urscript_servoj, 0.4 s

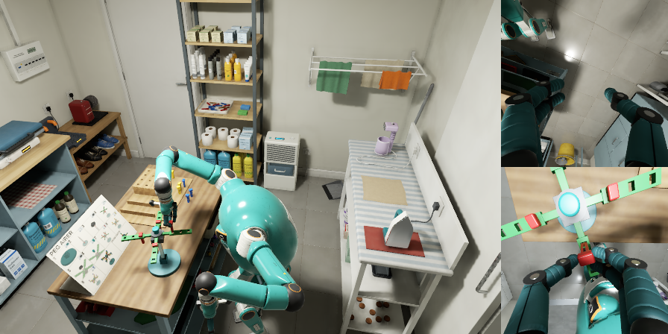R joints 139 49 -78 101 -58 97 19, 388 -26 1118, 1 -5 -100, -41 -91 4, 16, tips 0 -16 145, 12 18 146, -12 15 146. L joints 133 129 -92 123 -72 104 103, 295 465 1042, 1 1 -100, 16 99 1, 59, tips 0 39 145, 12 -37 146, -12 -37 146. Torso joints 423. Base. Camera 322 1119 2201, -23 -78 -58, -96 29 -2
servoj([2.4333, 0.8569, -1.3571, 1.7704, -1.0041, 1.6960, 0.3233]) # right
rq_move(223) # right
set_thumb([0.000, -0.016, 0.145]) # right
set_index([0.012, 0.018, 0.146]) # right
set_middle([-0.012, 0.015, 0.146]) # right
servoj([2.3250, 2.2550, -1.6128, 2.1481, -1.2488, 1.8227, 1.8036]) # left
rq_move(135) # left
set_thumb([0.000, 0.039, 0.145]) # left
set_index([0.012, -0.037, 0.146]) # left
set_middle([-0.012, -0.037, 0.146]) # left
set_torso([0.423])
set_base([0.000, 0.000, 0.0000])

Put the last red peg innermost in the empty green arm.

servoj([2.4202, 0.8571, -1.3617, 1.7919, -1.0158, 1.6787, 0.3345]) # right
rq_move(253) # right
set_thumb([0.000, -0.008, 0.142]) # right
set_index([0.012, 0.007, 0.142]) # right
set_middle([-0.012, 0.014, 0.145]) # right
rq_move(134) # left
set_index([0.012, -0.038, 0.146]) # left
set_middle([-0.012, -0.038, 0.146]) # left
set_base([0.000, 0.000, -0.0001])
